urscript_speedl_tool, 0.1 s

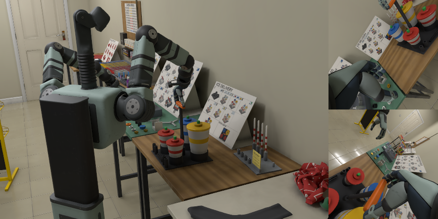R 49 527 1718, 7 100 -2, -32 4 95, 81, tips 13 -13 102, 17 83 104, 3 83 105, -10 74 102. L -240 585 1920, 0 100 3, -97 1 -25, 54, tips 13 -6 104, 18 -72 106, 3 -73 105, -10 -73 102. Base. Camera 813, -2 31 95, 100 5 0

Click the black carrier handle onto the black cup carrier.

speedl(in_tool([0.008, 0.002, 0.013, 0.00, 0.00, 0.00]), a=5) # right
rq_move(37) # right
set_thumb([0.000, 0.000, 0.000]) # right
set_index([0.000, 0.000, 0.000]) # right
set_middle([0.000, 0.000, 0.000]) # right
set_ring([0.000, 0.000, 0.000]) # right
speedl(in_tool([0.000, 0.000, 0.000, 0.00, 0.00, 0.00]), a=5) # left
rq_move(84) # left
set_thumb([0.000, 0.000, 0.000]) # left
set_index([0.000, 0.000, 0.000]) # left
set_middle([0.000, 0.000, 0.000]) # left
set_ring([0.000, 0.000, 0.000]) # left
set_base([0.000, 0.000, 0.00])
